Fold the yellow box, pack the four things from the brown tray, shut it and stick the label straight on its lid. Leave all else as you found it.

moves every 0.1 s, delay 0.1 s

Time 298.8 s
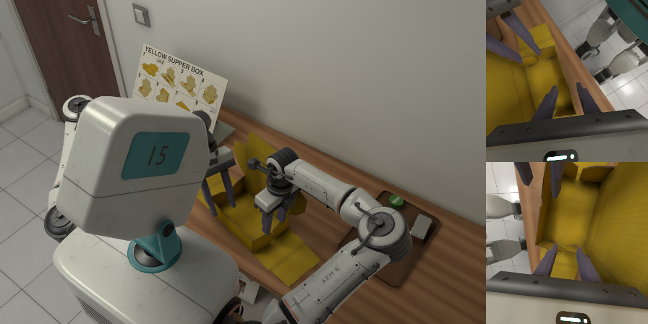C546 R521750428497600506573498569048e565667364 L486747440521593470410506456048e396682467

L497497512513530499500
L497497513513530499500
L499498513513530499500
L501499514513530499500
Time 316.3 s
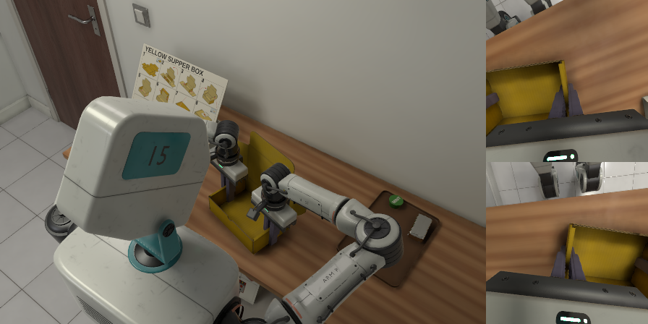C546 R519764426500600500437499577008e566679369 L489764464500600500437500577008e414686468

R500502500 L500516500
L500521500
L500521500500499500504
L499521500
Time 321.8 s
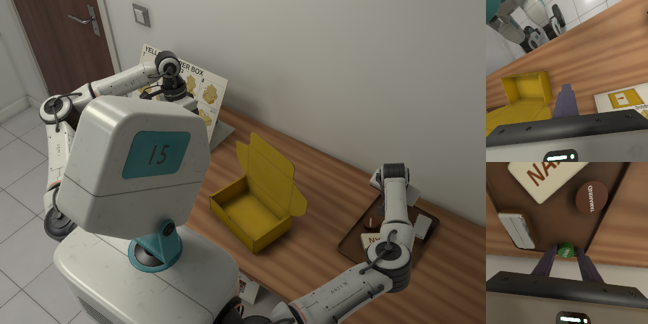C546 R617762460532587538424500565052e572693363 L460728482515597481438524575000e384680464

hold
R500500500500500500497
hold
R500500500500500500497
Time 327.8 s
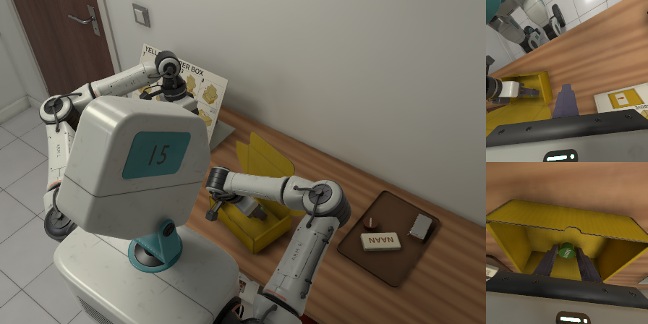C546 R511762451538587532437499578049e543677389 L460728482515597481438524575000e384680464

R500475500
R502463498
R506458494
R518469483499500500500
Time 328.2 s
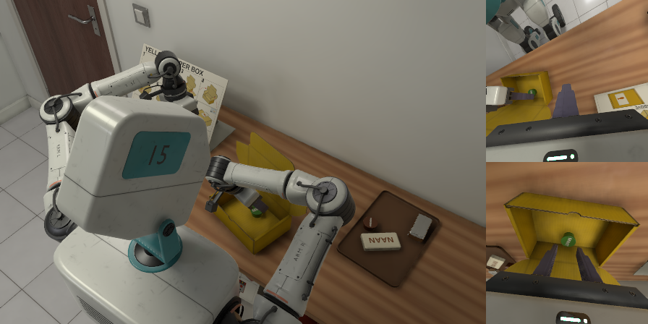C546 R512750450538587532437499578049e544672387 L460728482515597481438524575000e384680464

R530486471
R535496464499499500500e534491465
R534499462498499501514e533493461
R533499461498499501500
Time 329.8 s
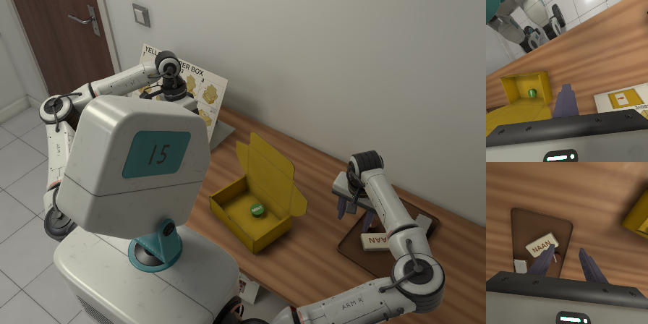C546 R578746430509599512418500557063e577677345 L460728482515597482438524575000e384680464

R539507525497496502500
R528514518498497501500
R515519510
R506515505500499499500
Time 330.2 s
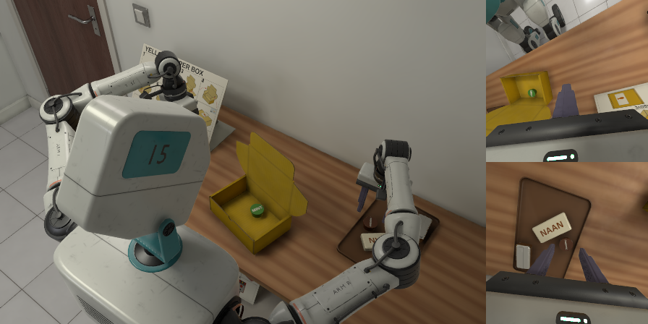C546 R593751439503600508415499552063e573683360 L460728482515597482438524575000e384680464

R502506502
hold
hold
R500508500500500499497
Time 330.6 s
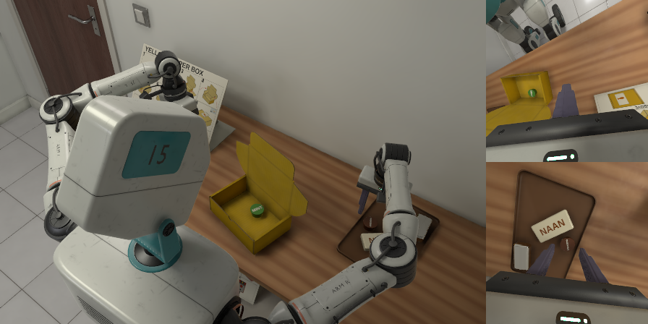C546 R594754440504600508414500552063e572685362 L460728482515597482438524575000e384680464

R500516500500501499496
R500517500
R500513500
R500508500500499500497
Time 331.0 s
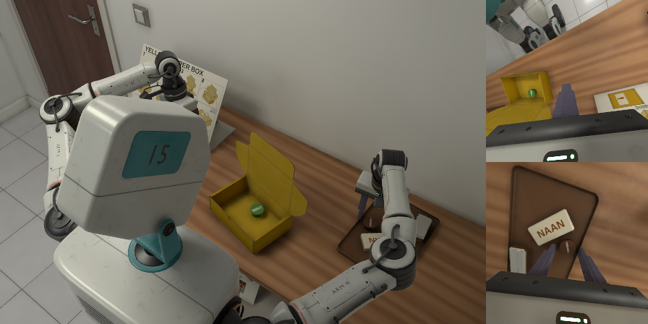C546 R594760440505600508415500553059e573687362 L461728482515597481438524575000e384680464

hold
hold
R500499500500500500497
R500500500
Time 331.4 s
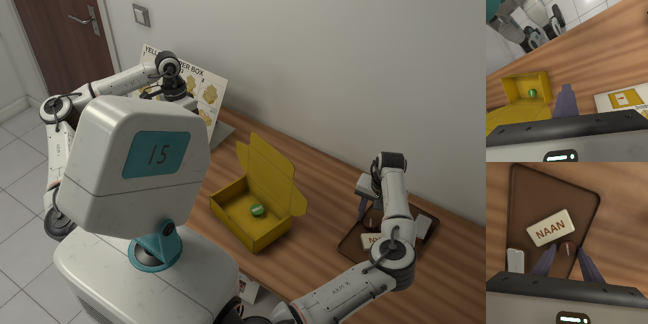C546 R594761440505600508415500552053e573688362 L460728482515597481438524575000e384680464

R500500500500500500497
hold
R500500500500500500497
hold
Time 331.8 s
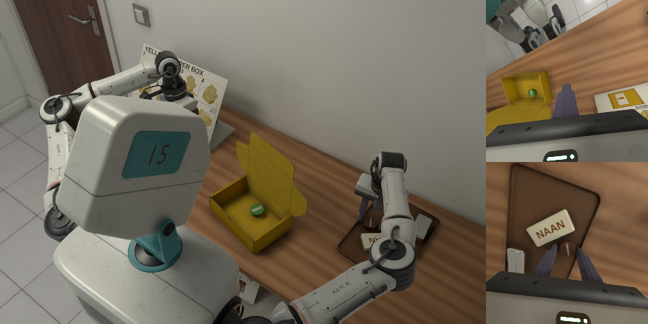C546 R594761440505600508415500552047e573688362 L460728482515597481438524575000e384680464

R500500500500500500497
hold
R500500500500500500497
hold
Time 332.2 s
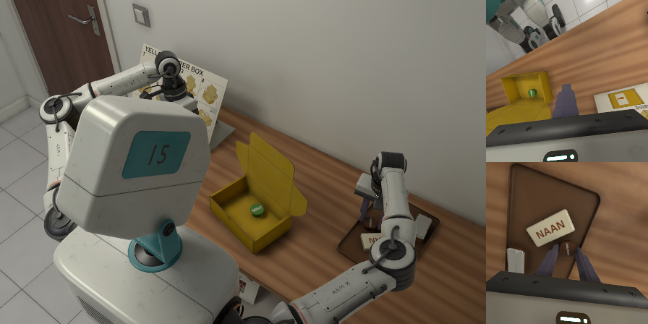C546 R594761440505600508415500552041e573688362 L460728482515597481438524575000e384680464

hold
R500500500500500500497
hold
R500500500500500500496
R500500500500500500509
R500498500
R500487500
R498476499
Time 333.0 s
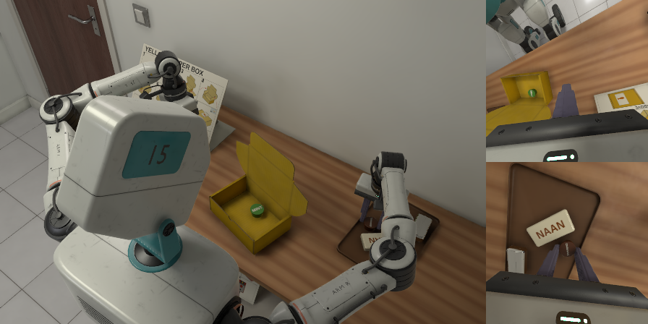C546 R594761440505600508415500552040e573688362 L460728482515597481438524575000e384680464

R491472494500502500500e501482492
R482474488500503501500
R471482481500504501500
R461491476500505501500
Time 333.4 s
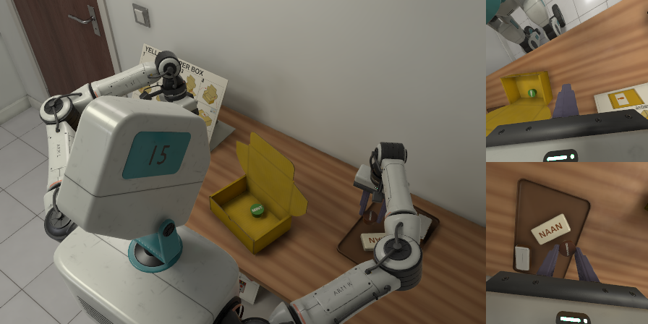C546 R590750437505600508416500554041e574681357 L460728482515597481438524575000e384680464

R457495475499505500500
R456494476499505501500
R455494478499505501500
R453494481499505501500e499488491
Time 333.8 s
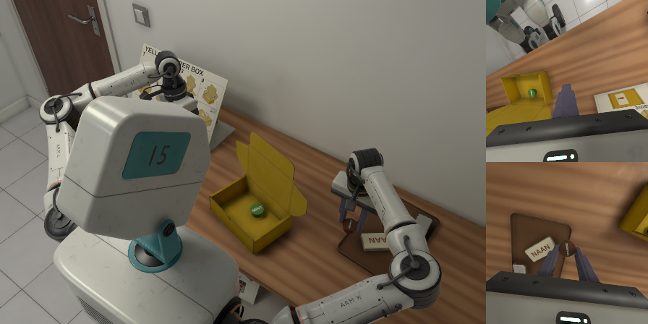C546 R572746426506600508420500560041e577677346 L460728482516597481438524575000e384680464

R452493484499505501500
R451493487500505501500
R450494492500505501500
R450494497499505501500
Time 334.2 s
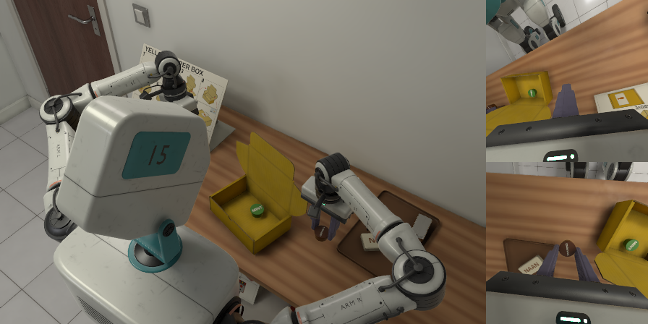C546 R551743418507600507425500566041e576672344 L460728482515597481438524575000e384680464

R451495503499505501500
R451495508500505501500e482486529
R452496514500505500500e478486533
R454497520500504500500e474490537
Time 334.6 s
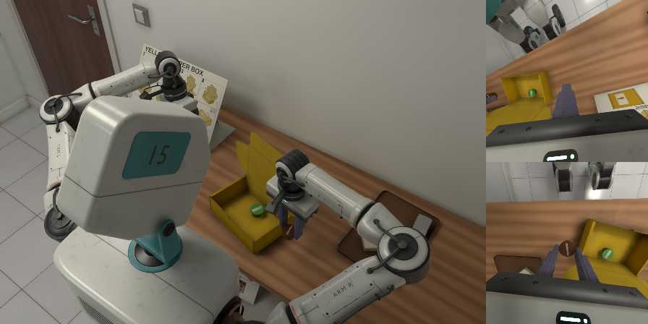C546 R529741419507600506431500572041e570667355 L461728482515597481438524575000e384680464

R457499525500504501500e472494537
R460500529501503501500
R463501533501503501500
R467503534501503500500
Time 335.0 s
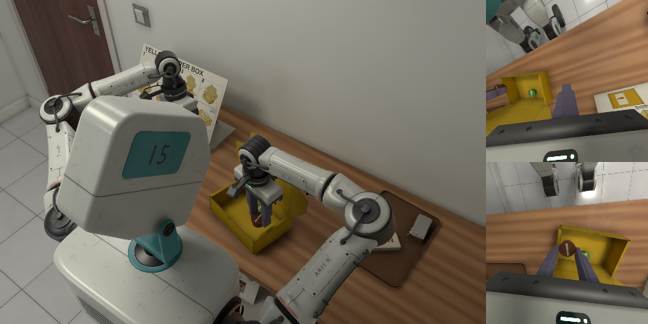C546 R509740429507600505435501576041e556663372 L460728482515597482438524575000e384680464

R477509526
R488515515
R496511506501500501500
R499504502
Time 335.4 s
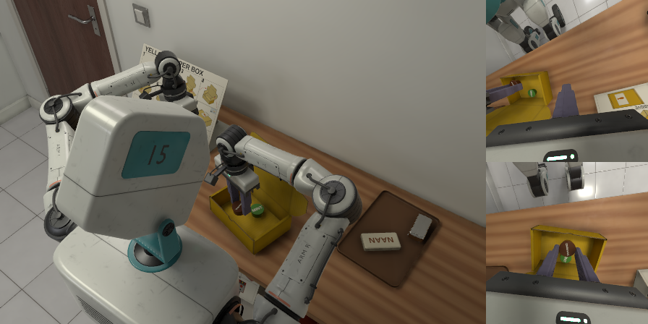C546 R498744440508600505437501578041e545667383 L460728482515597482438524575000e384680464

hold
hold
R500514500
R500528499
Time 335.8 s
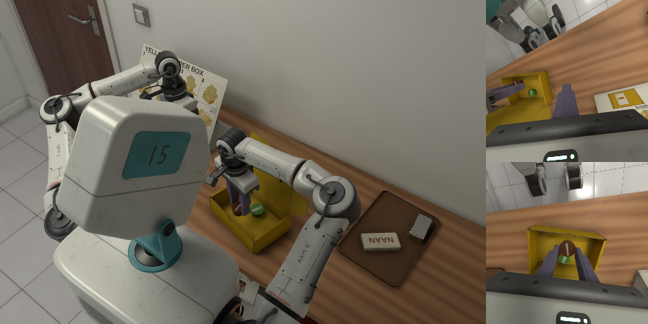C546 R498746441507600506438499578041e545667384 L460728482515597481438524575000e384680464

R500532499e499511506
R500528500500501500500
R500522500
R500515500500500500510
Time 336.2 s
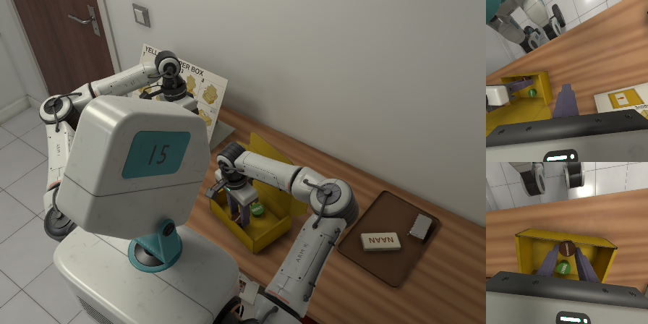C546 R498759441507600505438500579041e545672386 L460728482515597482438524575000e384680464

R500507500500499500508
hold
R500501500500500500500
hold
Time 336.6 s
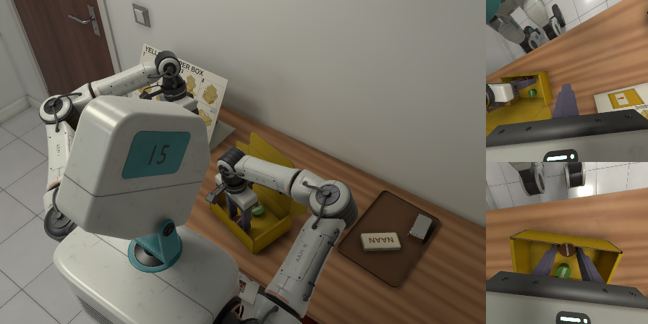C546 R498762440507600505438500578051e545674387 L460728482515597481438524575000e384680464

hold
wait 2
R500486500
R501472499
R504461495
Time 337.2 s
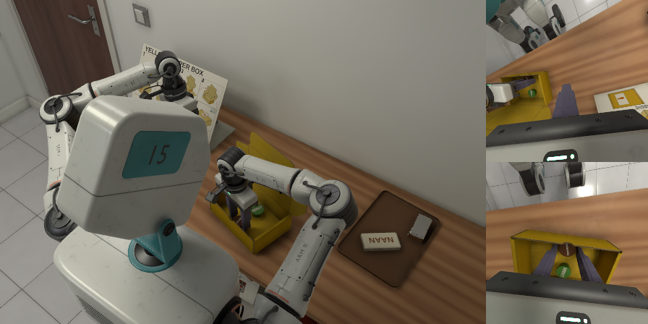C546 R498759440507600505438500578049e545673386 L461728482515597481438524575000e384680464

R509458488500500500514
R520471476501499499500
R532487466501499498500e530487465
R540496466501498498500e532492461
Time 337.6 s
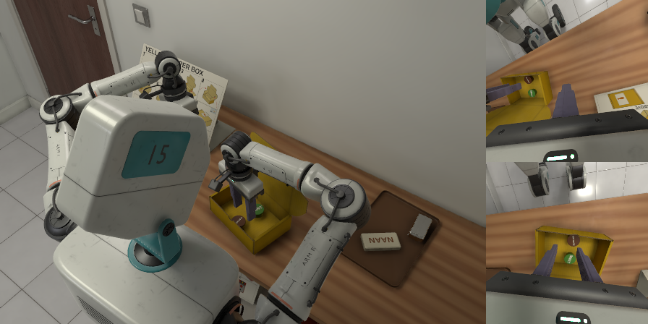C546 R503744435508599507437500578049e551665378 L460728482516597481438524575000e384680464

R545500470502498498500
R549502476502498497500
R551502481502497497500
R553502486502497497500
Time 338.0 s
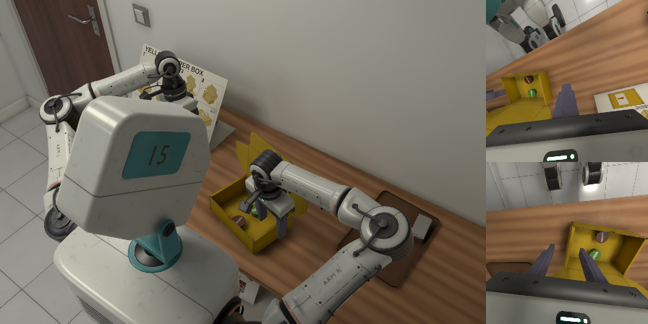C546 R522743422511599511435498576063e566664360 L461728482516597481438524575000e384680464

R554503489502498497500e518508462
R554504492502498496500
R554503495503497496500
R555503498503497496500
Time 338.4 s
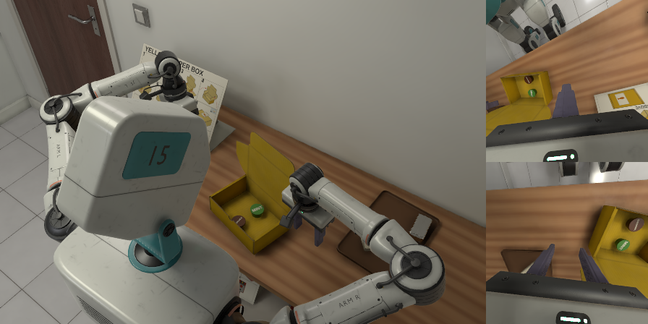C546 R546744417514598516432498573063e575669342 L460728482516597481438524575000e384680464

R555503502503497496500
R555503504504497496500
R555503505504497496500e504508483
R555503507504496495500
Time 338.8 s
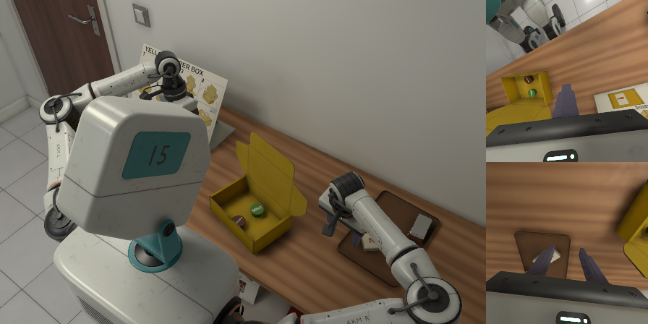C546 R571745418518596522428498569063e580675331 L460728482516597481438524575000e384680464

R554502510504496495500
R553502512504497495500
R553501515505496495500
R553500517505496495500
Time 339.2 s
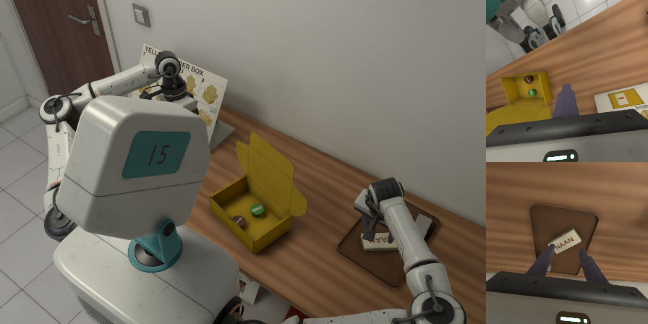C546 R595747422523593528424499565063e581679328 L460728482515597482438524575000e384680464

R552500518505496495500
R551500521505495495500
R548501522505495495500
R534510517504497496500
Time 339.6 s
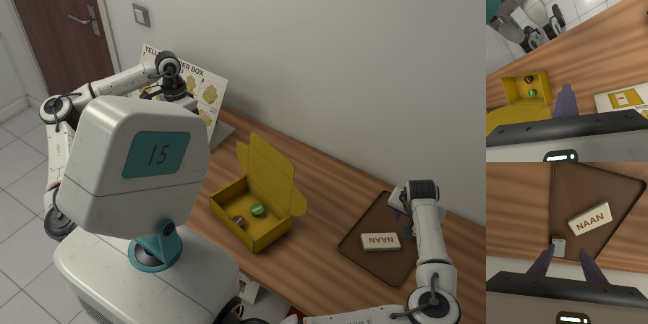C546 R619747430526589536419500559063e581683333 L460728482515597482438524575000e384680464

R518518511503499497500
R507513506
R502505503
Re499496501
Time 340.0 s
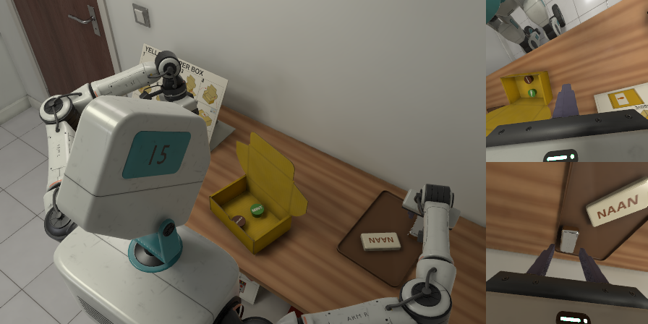C546 R629752435528587540418500557063e581687338 L461728482515597482438524575000e384680464

hold
hold
hold
R499508501496499503500
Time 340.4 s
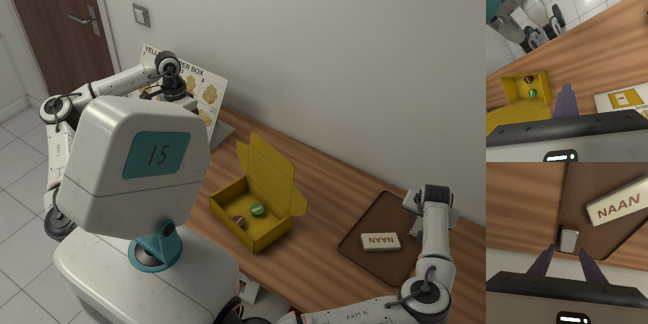C546 R629752435529587541418500557063e581686339 L460728482515597481438524575000e384680464

R498516502493499505500
R498518502495500504500
R499515501
R500509500
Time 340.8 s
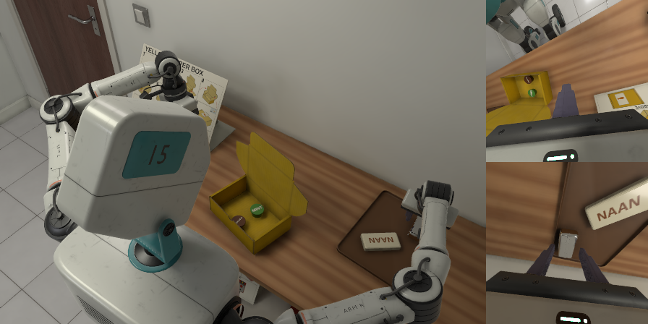C546 R629758436524591535417500556063e580689345 L460728482515597481438524575000e384680464

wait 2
R500499500500500500497
hold
R500500500
hold
